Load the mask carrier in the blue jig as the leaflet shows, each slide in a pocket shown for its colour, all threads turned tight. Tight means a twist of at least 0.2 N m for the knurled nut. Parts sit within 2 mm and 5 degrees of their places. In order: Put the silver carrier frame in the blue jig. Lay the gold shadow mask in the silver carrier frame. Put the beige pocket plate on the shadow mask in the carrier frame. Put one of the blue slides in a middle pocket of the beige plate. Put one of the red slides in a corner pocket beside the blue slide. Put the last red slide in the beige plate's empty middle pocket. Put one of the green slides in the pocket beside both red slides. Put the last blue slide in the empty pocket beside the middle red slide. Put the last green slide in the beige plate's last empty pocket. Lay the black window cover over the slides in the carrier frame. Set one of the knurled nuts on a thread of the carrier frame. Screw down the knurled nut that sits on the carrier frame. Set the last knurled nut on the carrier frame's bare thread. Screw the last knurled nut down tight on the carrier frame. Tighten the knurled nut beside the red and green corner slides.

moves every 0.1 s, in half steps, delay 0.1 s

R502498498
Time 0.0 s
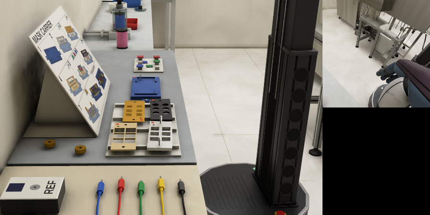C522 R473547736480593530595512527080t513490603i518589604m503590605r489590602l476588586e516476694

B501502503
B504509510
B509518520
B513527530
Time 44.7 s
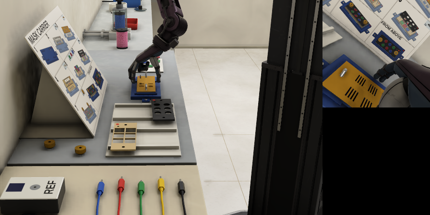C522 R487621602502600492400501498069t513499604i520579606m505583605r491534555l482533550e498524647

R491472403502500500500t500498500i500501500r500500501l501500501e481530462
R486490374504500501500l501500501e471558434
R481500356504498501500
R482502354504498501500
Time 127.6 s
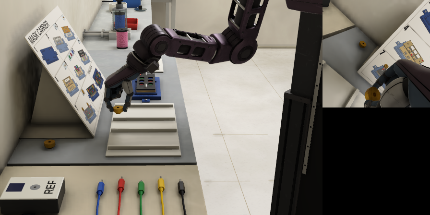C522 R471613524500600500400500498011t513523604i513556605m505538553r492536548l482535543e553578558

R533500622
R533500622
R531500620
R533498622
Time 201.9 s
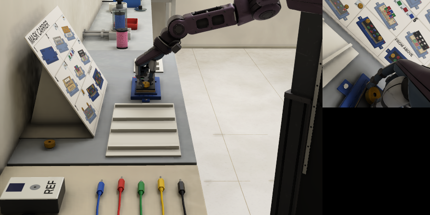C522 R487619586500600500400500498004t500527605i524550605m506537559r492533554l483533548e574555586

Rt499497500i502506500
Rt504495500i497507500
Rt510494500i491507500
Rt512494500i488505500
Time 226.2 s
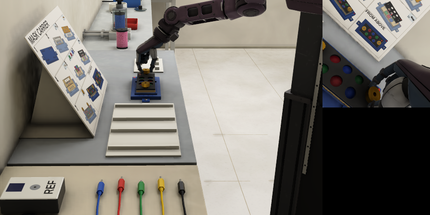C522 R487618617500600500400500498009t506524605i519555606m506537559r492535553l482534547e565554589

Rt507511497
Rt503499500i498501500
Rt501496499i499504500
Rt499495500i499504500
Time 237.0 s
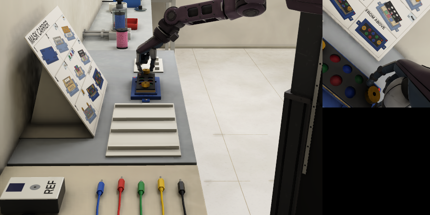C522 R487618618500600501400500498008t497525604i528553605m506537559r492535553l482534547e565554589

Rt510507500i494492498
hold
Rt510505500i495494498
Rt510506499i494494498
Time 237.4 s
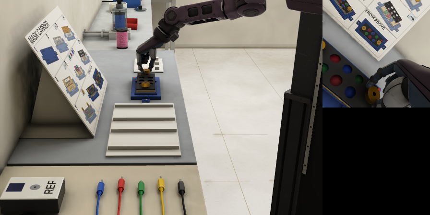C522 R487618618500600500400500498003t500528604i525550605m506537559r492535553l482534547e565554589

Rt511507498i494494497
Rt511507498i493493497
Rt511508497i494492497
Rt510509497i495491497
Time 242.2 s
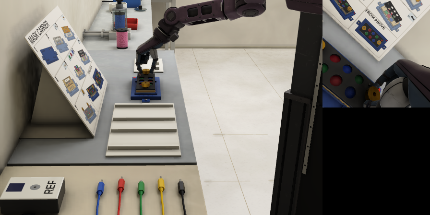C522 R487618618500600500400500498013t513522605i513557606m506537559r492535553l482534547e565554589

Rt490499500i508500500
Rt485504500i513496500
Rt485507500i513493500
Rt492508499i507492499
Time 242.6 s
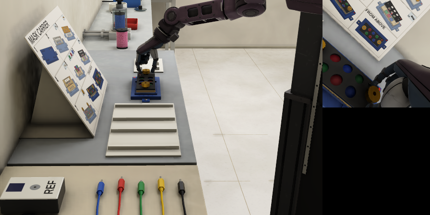C522 R487618618500600500400500498017t508519605i517560606m506537559r492535553l482534547e565554589

Rt501510499i500491498
Rt508511499i495489497
Rt509510499i494490497
Rt509506500i495493498
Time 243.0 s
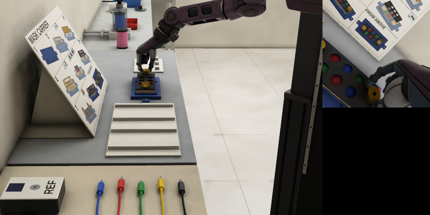C522 R487618618500600500400500498002t499529604i525550605m506537559r492535553l482534547e565554589

hold
Rt510505499i495494498
Rt511506498i494493497
Rt511506497i493493497
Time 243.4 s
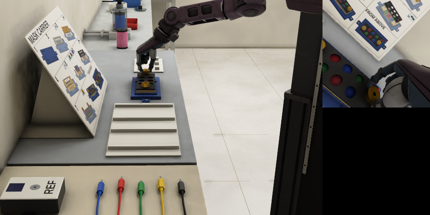C522 R487618618500600500400500498005t501527604i523552605m506537559r492535553l482534547e565554589

Rt511507497i493492497
Rt511509497i494491497
Rt510510497
hold
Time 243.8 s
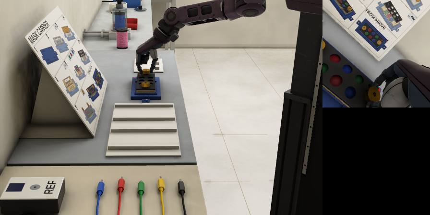C522 R487618618500600500400500498011t509523604i514556605m506537559r492535553l482534547e565554589

Rt503498500i499502500
Rt502495500i499505500
Rt499495500i500504500
Rt493498500i505501500
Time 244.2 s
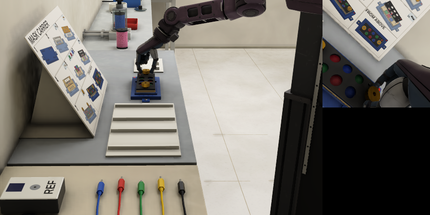C522 R487618618500600500400500498014t513521604i512558606m506537559r492535553l482534547e565554589

Rt487502500i512497500
Rt485507500i514494500
Rt489508500i510492500
Rt498509500i503492499
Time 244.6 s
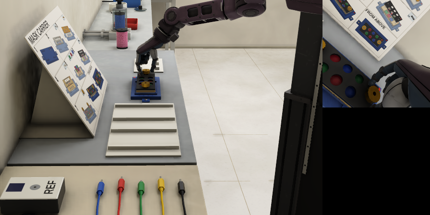C522 R487618618500600500400500498012t499522605i525556606m506537559r492535553l482534547e565554589

Rt505511499i496490498
Rt509511499i494489497
Rt509506500i495493498
Rt509505500i495493498
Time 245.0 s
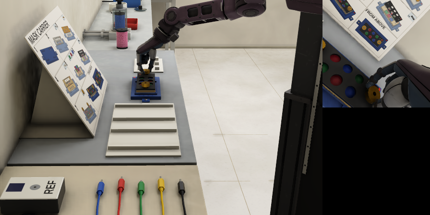C522 R487618618500600500400500498002t499529604i525550605m506537559r492535553l482534547e565554589

Rt509505499i494494497
Rt510506498i494494497
Rt511507498i494493497
Rt511508497i494493497
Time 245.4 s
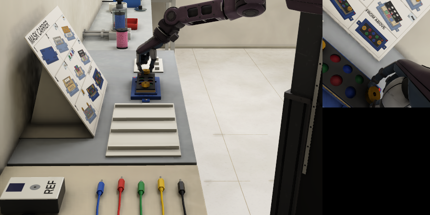C522 R487618617500600500400500498007t503526605i521553605m506537559r492535553l482534547e565554589

Rt510509497i494492497
Rt509510497
Rt508510497
Rt503499500i498501500
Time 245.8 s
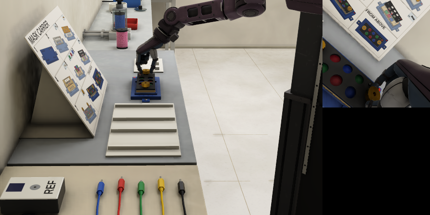C522 R487619618500600500400500498011t511523605i514556605m506537559r492535553l482534547e565554589

Rt502496500i498504500
Rt501495500
Rt496497500i503502500
Rt490500500i510499500
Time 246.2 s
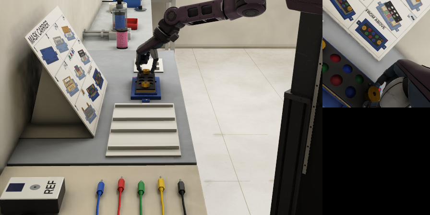C522 R487618618500600500400500498016t513520605i512560605m506537559r492535553l482534547e565554589

Rt485505500i514495500
Rt486507500i513493500
Rt494509499i506492499
Rt503510499i498491498
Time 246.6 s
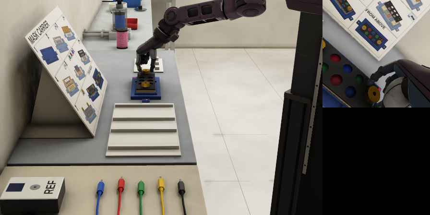C522 R487618618500600500400500498012t499522605i526556606m506537559r492535553l482534547e565554589

Rt509512499i494489498
Rt509507500i494492498
Rt509506500i495493498
Ri495494497
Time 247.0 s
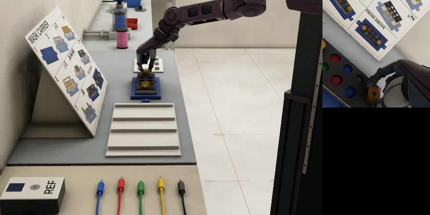C522 R487618618500600500400500498003t500528604i525550605m506537559r492535553l482534547e565554589

Rt510506498i494494497
Rt511506498i494494497
Rt511507497i493493497
Rt511508497i494492497
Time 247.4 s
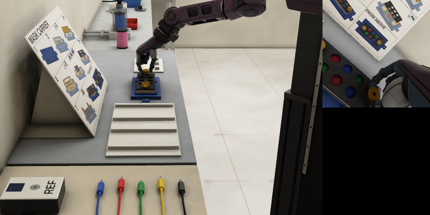C522 R487618618500600500400500498008t504525605i520554605m506537559r492535553l482534547e565554589

Rt510509497i495491497
Rt508510497
Rt504500500i498500500
Rt502497500i498503500
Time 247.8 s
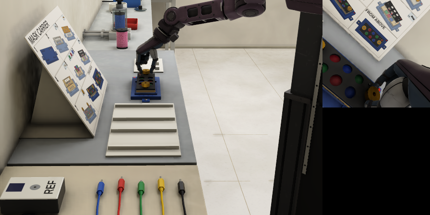C522 R487618618500600500400500498011t512523604i513556605m506537559r492535553l482534547e565554589

Rt502495500i499504500
Rt498496500i501503500
Rt492499500i507501500
Rt486504500i513497500
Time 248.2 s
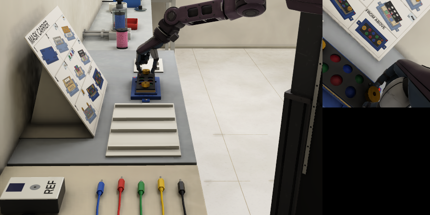C522 R487618618500600500400500498017t512519604i513560605m506537559r492535553l482534547e565554589

Rt485507500i514493500
Rt491508500i509492500
Rt499509499i501491499
Rt507511499i495490498
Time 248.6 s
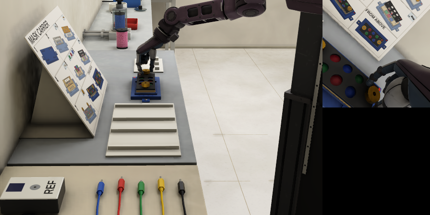C522 R487618618500600500400500498008t497525605i528553606m506537559r492535553l482534547e565554589

Rt509511499i493489497
Rt509506500i495493498
Rt509506499
Rt510506499i495494497
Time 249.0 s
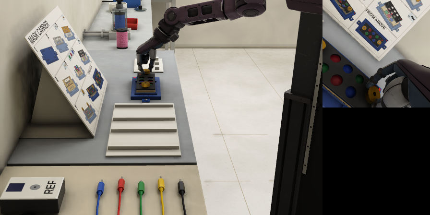C522 R487618617500600500400500498003t500528605i524550605m506537559r492535553l482534547e565554589

Rt510506498i494494497
Rt511507498i493494497
Rt511508497i493493497
Rt510509497i494492497
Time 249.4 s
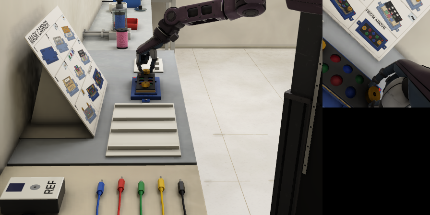C522 R487618617500600500400500498008t505525605i521554606m506537559r492535553l482534547e565554589

Rt509510497i496490497
hold
Rt502499500i498501500
Rt501496500i498504500
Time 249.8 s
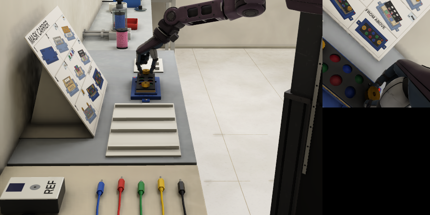C522 R487618618500600500400500498011t513523605i513556606m506537559r492535553l482534547e565554589

Rt500495500i499504500
Rt495497500i505502500
Rt488501500i511499500
Rt484506500i514494500
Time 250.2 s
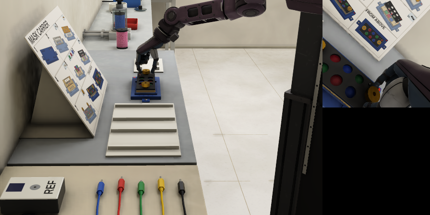C522 R487618618500600500400500498017t511519605i515560606m506537559r492535553l482534547e565554589

Rt488508499i511492499
Rt496509499i504492499
Rt504510499i497491498
Rt509511499i494489498
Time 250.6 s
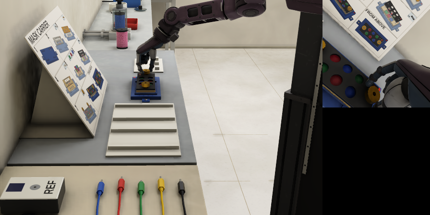C522 R487618618500600500400500498005t498527604i527552605m506537559r492535553l482534547e565554589

Rt510507500i495492498
Rt509506500i495493498
Rt509506499i495494497
Rt510506498i494494497
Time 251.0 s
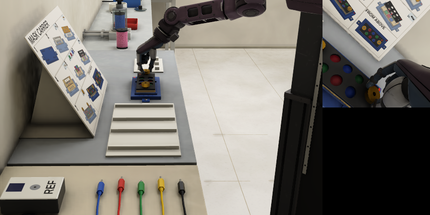C522 R487618618500600500400500498004t501528605i524551606m506537559r492535553l482534547e565554589

Rt510507498i493494497
Rt511507497i493493497
Rt511509497i494492497
Ri495491497
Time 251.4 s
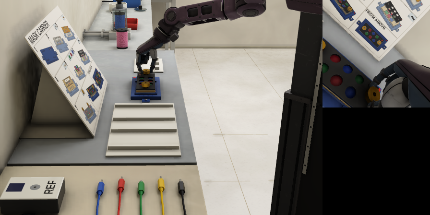C522 R487618617500600500400500498010t507524604i518555606m506537559r492535553l482534547e565554589

Rt508511497
Rt503499500i498500500
Rt502497500i499503500
Rt501495500i500504500
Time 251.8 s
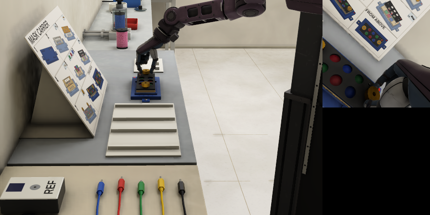C522 R487618618500600500400500498012t513522605i512557606m506537559r492535553l482534547e565554589

R501500496t497497500i502503500
Rt490499500i508500500
Rt485504500i513496500
Rt486507500i514493500
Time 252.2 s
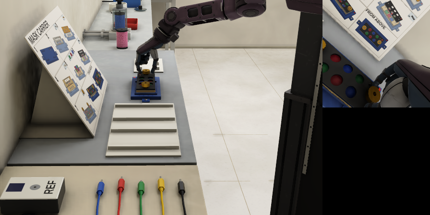C522 R487619618500600500400500498017t507519605i517560606m506537559r492535553l482534547e565554589

Rt493509499i508492499
Rt501510499i500491498
Rt507511499i494489498
Rt508510499i493490498
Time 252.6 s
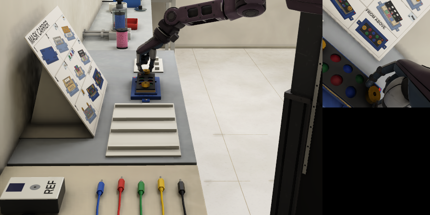C522 R487619618500600500400500498003t498528604i526550604m506537559r492535553l482534547e565554589

Rt509506500i495493499
Rt509506499
Rt510506499i495494497
Rt511506498i494494497
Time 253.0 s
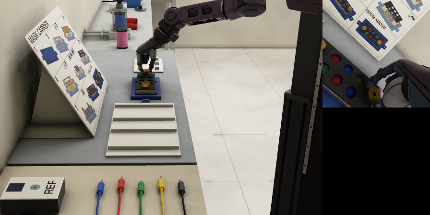C522 R487618617500600500400500498004t501527605i524550606m506537559r492535553l482534547e565554589

Rt511507498i493494497
Rt511508497i493493497
Rt510510497i494492497
Rt509511497
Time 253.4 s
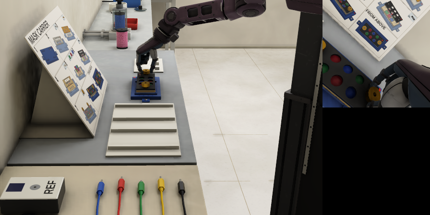C522 R487619617500600500400500498010t508523605i517555606m506537559r492535553l482534547e565554589

hold
Rt502498500i498502500
Rt501495500i499505500
Rt499495500
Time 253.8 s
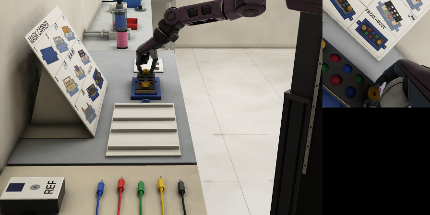C522 R487619618500600500400500498013t513522605i513557606m506537559r492535553l482534547e565554589

Rt493498500i505502500
Rt487502500i512497500
Rt485507500i515493500
Rt489508499i510492499
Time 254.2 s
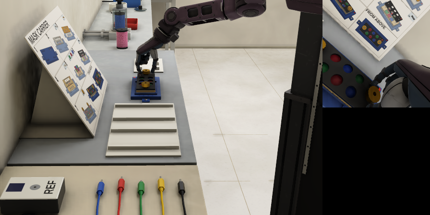C522 R487619618500600500400500498017t507519605i518560606m506537559r492535553l482534547e565554589

Rt497509499i502492499
Rt506511499i496490498
Rt509511499i494489497
Rt509506500i495493498
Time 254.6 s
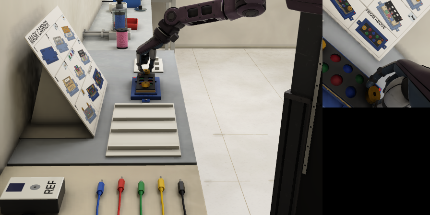C522 R487619618500600500400500498003t499529604i526550605m506537559r492535553l482534547e565554589

Rt509506499
Rt509506499i494494498
Rt510506498i494494497
Rt511507498i494494497
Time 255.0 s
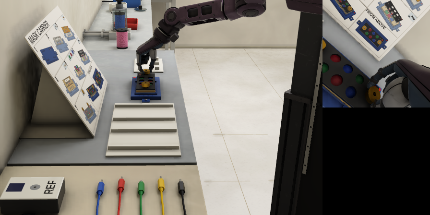C522 R487619617500600500400500498004t501527604i524551605m506537559r492535553l482534547e565554589

Rt511508497i494493497
Rt510509497i494492497
Rt509510497i495491497
Rt507511497
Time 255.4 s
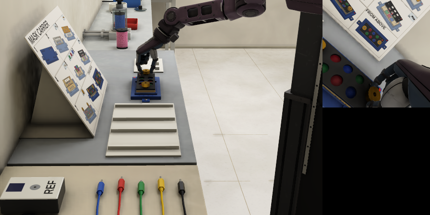C522 R487619617500600500400500498011t509523604i515556605m506537559r492535553l482534547e565554589

Rt503499500i498501500
Rt502496500i499504500
Rt501495500i499504500
Rt496497500i503502500
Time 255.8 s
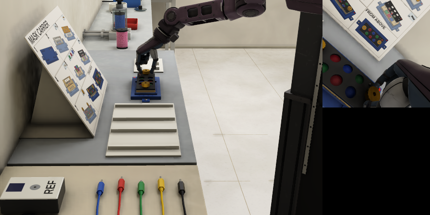C522 R487619618500600500400500498014t513522605i512558605m506537559r492535553l482534547e565554589

Rt489501500i509499500
Rt485505500i514495500
Rt486508500i513493500
Rt494509499i506492499
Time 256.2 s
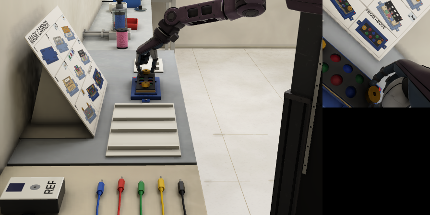C522 R487619618500600500400500498014t501521605i523557606m506537559r492535553l482534547e565554589

Rt503510499i499491498
Rt509511499i494489497
Rt510507500i494492498
Rt509506500
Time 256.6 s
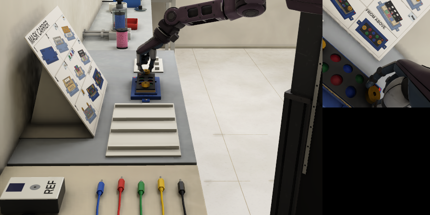C522 R487619618500600500400500498002t499529604i526550604m506537559r492535553l482534547e565554589

Ri495494498
Rt509506499i494494498
Rt511506498i494494497
Rt511507497i493493497
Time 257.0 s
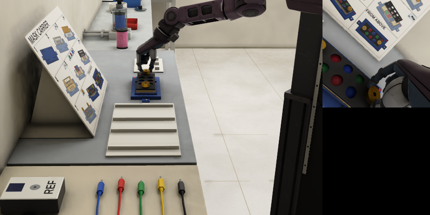C522 R487618617500600500400500498006t502526605i522552605m506537559r492535553l482534547e565554589

Rt511509497i494492497
Rt510510497i495491497
Rt508511497
Rt504500500i498500500
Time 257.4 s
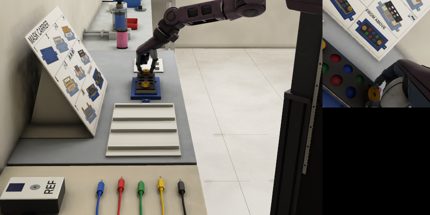C522 R487619617500600500400500498011t511523605i514556605m506537559r492535553l482534547e565554589

Rt502497499i498503500
Rt501495500i498504500
Rt499497500i501503500
Rt492499500i507501500
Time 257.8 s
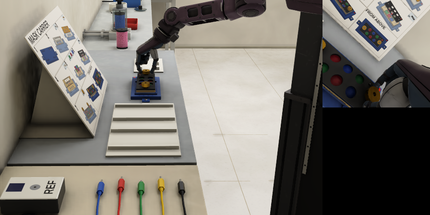C522 R487619617500600500400500498016t513520604i512559606m506537559r492535553l482534547e565554589

Rt486503500i513497500
Rt485507500i514493500
Rt491508500i509492500
Rt499510500i501491499
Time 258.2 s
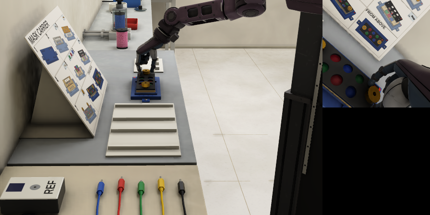C522 R487619618500600500400500498012t498522605i526556606m506537559r492535553l482534547e565554589

Rt507511499i495489498
Rt509511499i493489497
Rt509506500i495493498
Rt509506499
